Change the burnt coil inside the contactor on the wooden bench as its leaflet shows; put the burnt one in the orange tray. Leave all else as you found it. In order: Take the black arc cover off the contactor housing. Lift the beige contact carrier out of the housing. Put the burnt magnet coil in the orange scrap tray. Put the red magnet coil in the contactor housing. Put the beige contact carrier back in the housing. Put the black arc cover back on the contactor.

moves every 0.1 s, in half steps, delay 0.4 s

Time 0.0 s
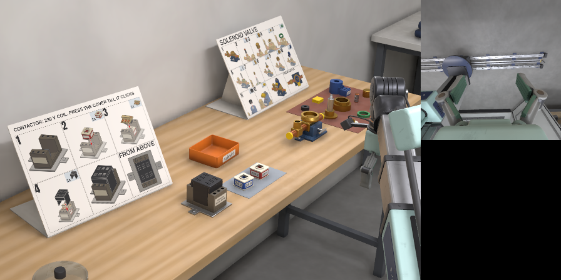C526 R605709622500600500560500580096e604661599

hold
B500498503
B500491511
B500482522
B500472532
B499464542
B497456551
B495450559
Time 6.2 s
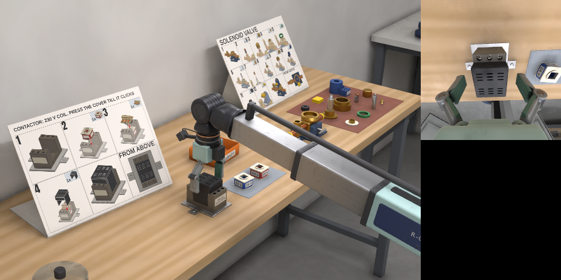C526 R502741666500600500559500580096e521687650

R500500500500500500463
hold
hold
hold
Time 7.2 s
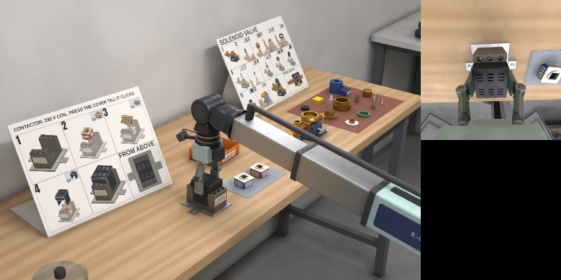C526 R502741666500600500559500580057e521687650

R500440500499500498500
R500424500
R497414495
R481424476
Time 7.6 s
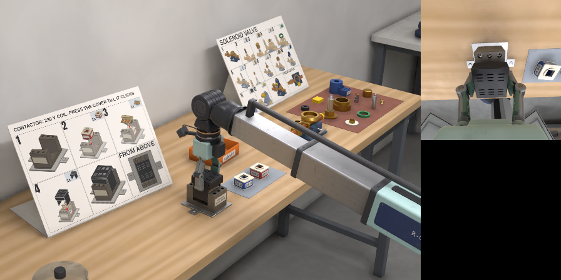C526 R502737666499600501559500580057e521685650

R466440450
R445464423
R434488407
R431524406
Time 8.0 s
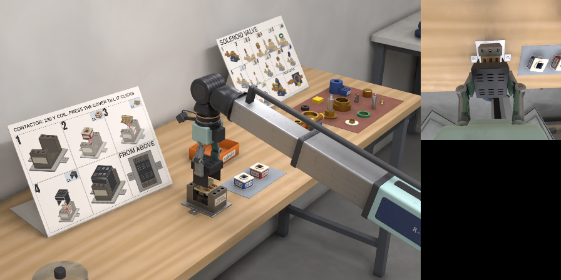C526 R502725666500600500559500580057e520675650

R438556414
R455584436
R471596459
R485584479
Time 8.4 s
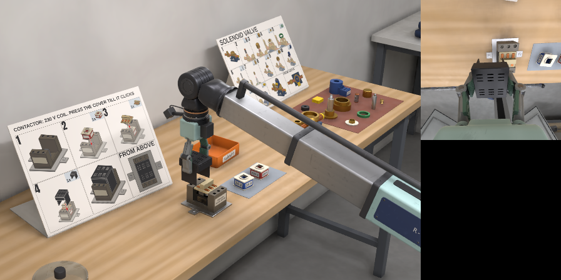C526 R493719654500600500559500580057e514668642

R495562491
R498534497
hold
hold
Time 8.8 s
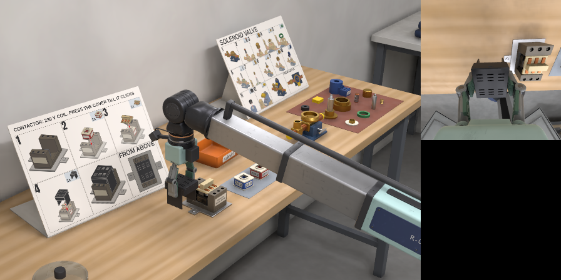C526 R485732644501600500559499580057e506678631

R500502500
hold
hold
R499514498
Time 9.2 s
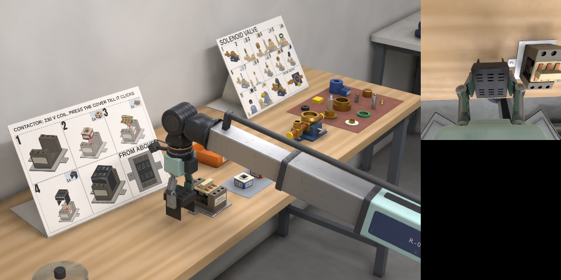C526 R485738643500600500559500580057e506685630

R497526499
R497536499
R500534500
R500524500
R500514500500500500524
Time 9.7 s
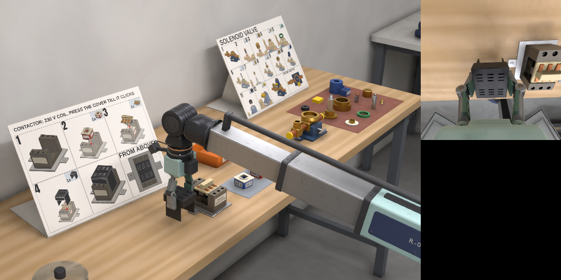C526 R485739643500600500559500580057e506686630

hold
hold
hold
hold
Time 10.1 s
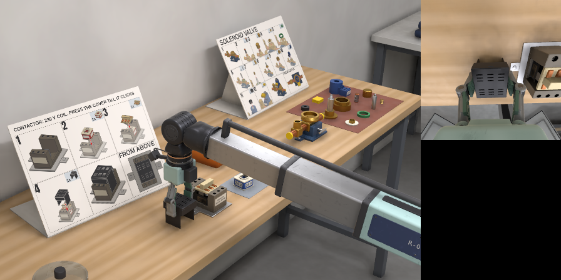C526 R485745643500600500559500580057e506691630

hold
hold
hold
R500488500
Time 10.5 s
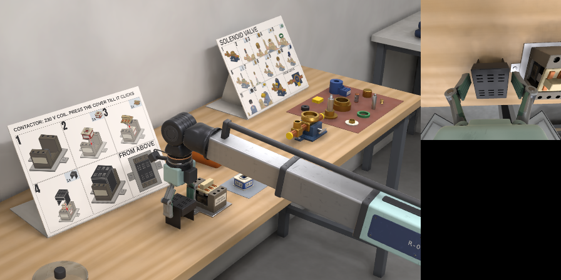C526 R485745643500600500559500580081e506691630

R500474500
R500446500
R505424504500500500482
R517416520
R532424542
R549444568
R563466588
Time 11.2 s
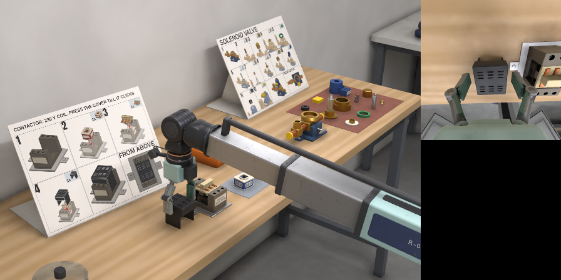C526 R485742643500600500559500580081e506688630

R568486597
R565502591
R550512570
R534516545
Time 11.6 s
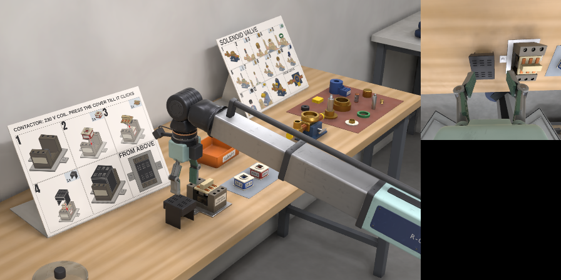C526 R489729649500600500559500580063e509677635

R519512524
hold
hold
hold
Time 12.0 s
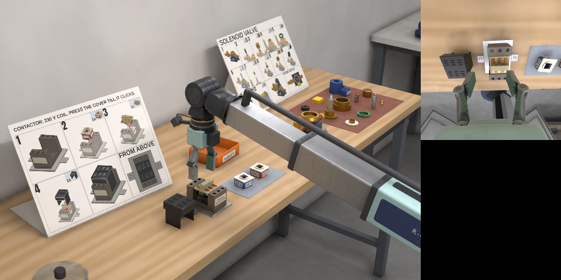C526 R498728662500600500559500580063e518676648

hold
R498510501
R498522501
R498536501
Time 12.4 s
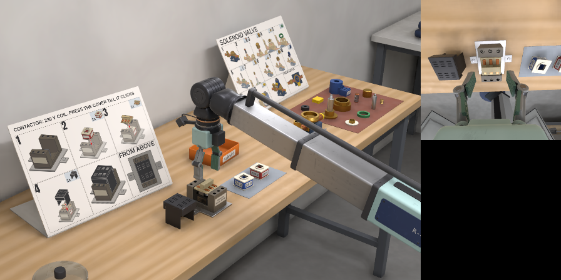C526 R502729666500600500559500580063e520677651

R500544500
R500540500
R500532500
R500518500
hold
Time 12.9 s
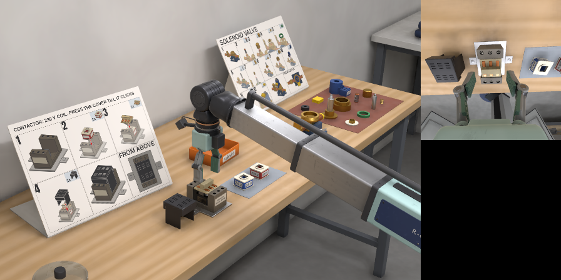C526 R502732666500600500559500580063e520680651

hold
R500500500500500500469
hold
hold
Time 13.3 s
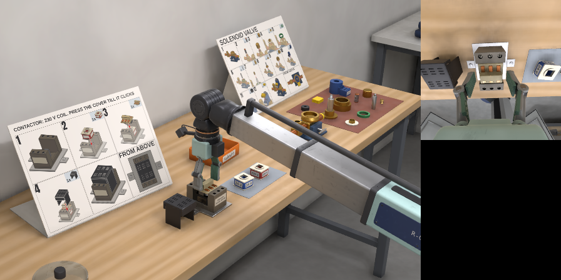C526 R502738666500600500559500580063e520685651

hold
hold
hold
hold
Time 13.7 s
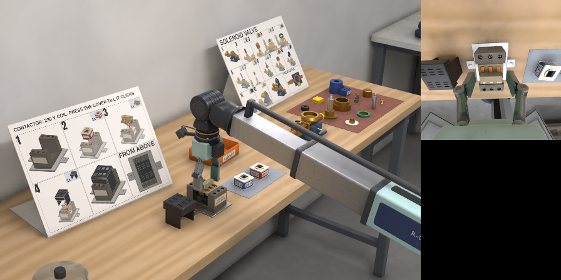C526 R502738666500600500559500580059e520685650

hold
R500488500
R500470500
R503446498
R510428494
R534432475
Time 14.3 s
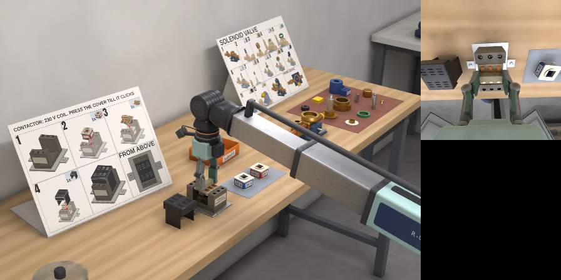C526 R502738666500600500559500580043e520685651

R561448457
R581482441
R587518435
R573556446
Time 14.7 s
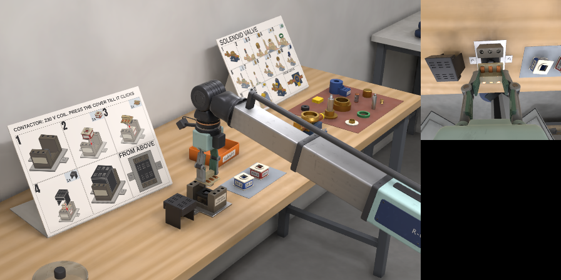C526 R502730666500600500559500580043e521679650

R551582461
R529582478
R515566489
R505538497
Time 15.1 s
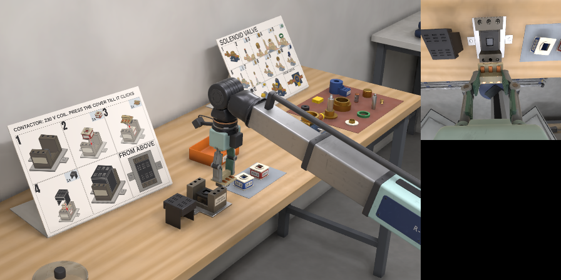C526 R515727657500600500559500580043e532675642

hold
hold
hold
hold
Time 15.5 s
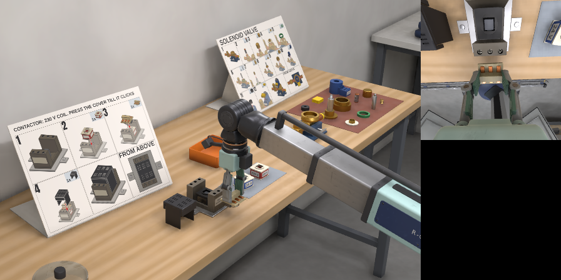C526 R520740653500600500559500580043e538686637

R500512500
R502526499
R502536499
R502534499
R500524500
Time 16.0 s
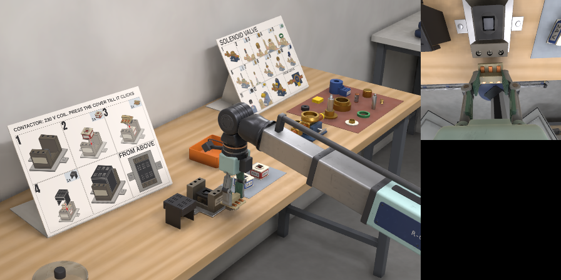C526 R520741653500600500559500580043e539688637

R500514500500500500520
hold
hold
hold
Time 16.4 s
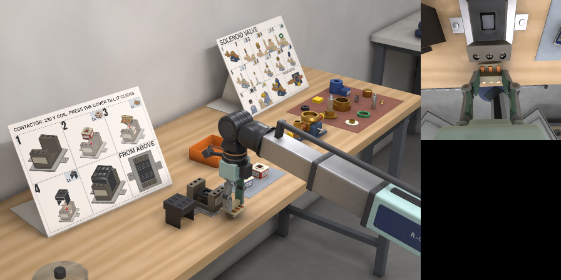C526 R520747653500600500559500580043e539693637

hold
hold
hold
hold
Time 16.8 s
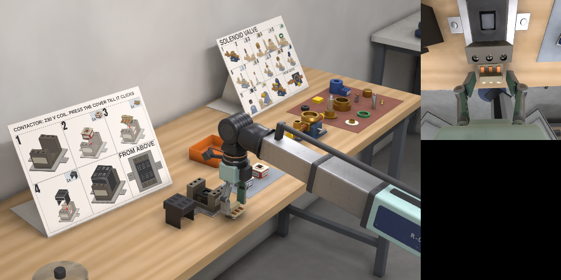C526 R520748653500600500559500580064e539694637

R500488500
R498472501
R493446504
R484426512
R461426528
R437440546
R417468560
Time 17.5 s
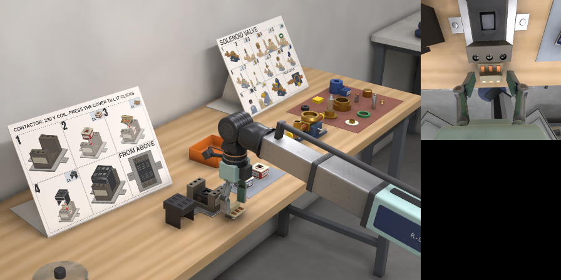C526 R520746653500600500559500580063e539693637

R412492563
R430510550
R453518535
R478516518
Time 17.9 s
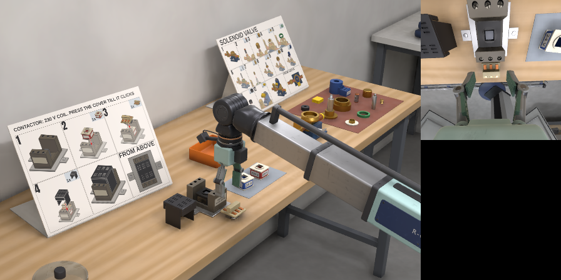C526 R515735656500600500559500580063e534683641

hold
hold
hold
R500514500
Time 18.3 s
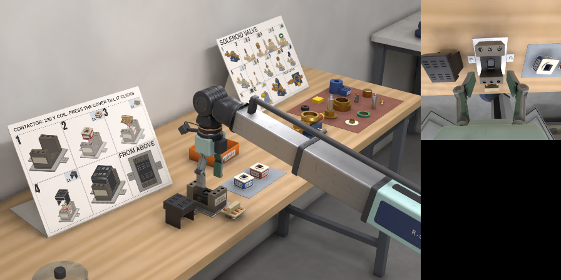C526 R503735665501600500559500580063e521682650

R498528501
R498548501
R498560501
R500556500
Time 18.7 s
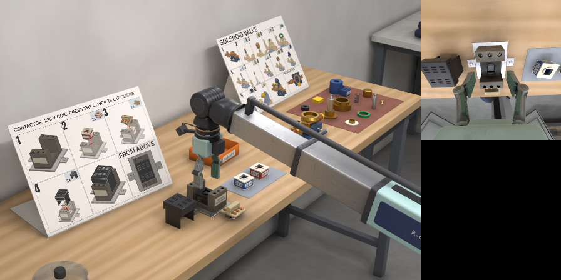C526 R502736666500600500559500580063e520683651

R500542500
R500524500
hold
hold
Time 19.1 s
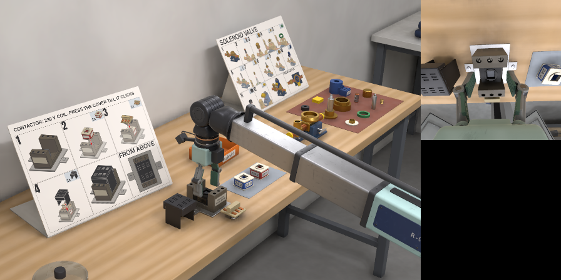C526 R502744666500600500559500580063e520689651

R502500499500500500469
hold
hold
hold
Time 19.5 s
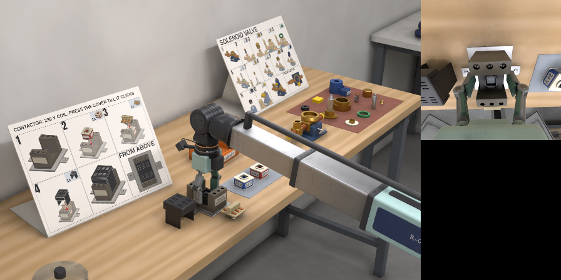C526 R502748666500600500559500580063e520694651

hold
hold
hold
hold
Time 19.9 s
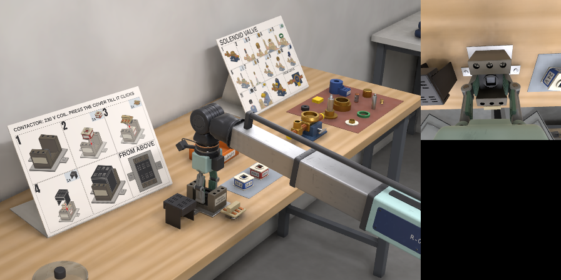C526 R502748666500600500559500580043e521694650

R500486500
R500470500
R500440500
R498418501
R500414512
R501424530
R505444567
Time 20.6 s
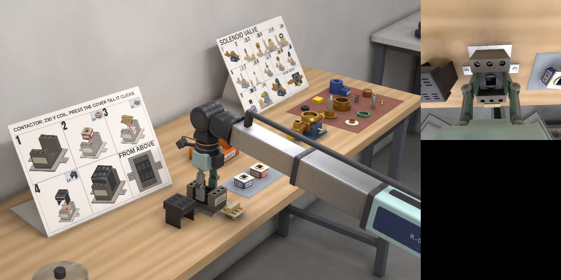C526 R502745666500600500559500580043e521692650

R506462601
R508478628
R510488643
R510494647501502502500
